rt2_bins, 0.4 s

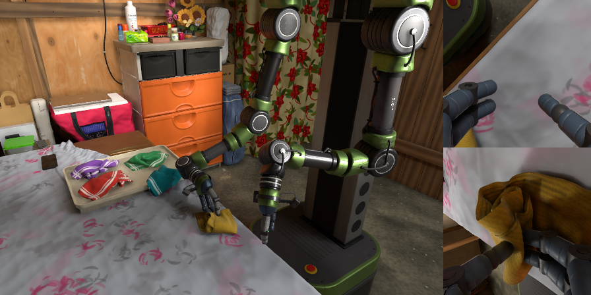R 453 -82 510, -4 74 -67, 4 -67 -74, 7, tips 0 -12 144, 12 13 146, -12 11 146. L 430 169 592, 0 0 -100, 74 67 0, 45, tips 0 32 146, 12 -30 146, -12 -30 147. Base. Camera 919 709 1192, -48 -77 -41, -85 53 0

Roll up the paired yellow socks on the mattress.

0 128 125 131 128 129 128 211 128 128 129 128 129 129 128 128 129 128 128 128 128 128 128 164 128 128 128 128 128 128 128 128 128 128 128 128
